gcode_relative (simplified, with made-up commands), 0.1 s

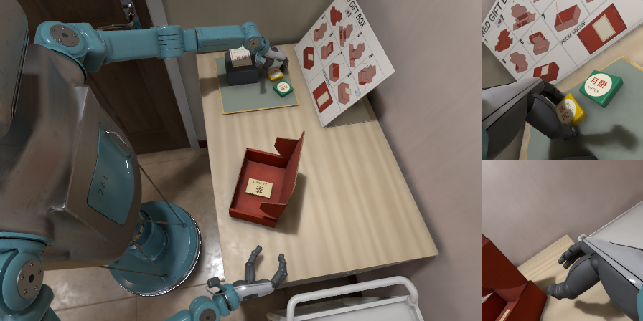R 505 -191 893, 44 87 -25, 89 -45 0, 48, tips 15 15 125, 22 78 126, 4 79 126. L 624 513 848, 1 0 -100, -95 -30 -1, 53, tips 15 -13 124, 21 -81 125, 4 -81 125. Base. Camera 413 -300 1704, 5 45 -89, 100 -9 1

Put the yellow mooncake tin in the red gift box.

T2 G91 G1 X0.1 Y0.1 Z12.3 A0.0 B0.0 C0.0 S37.8
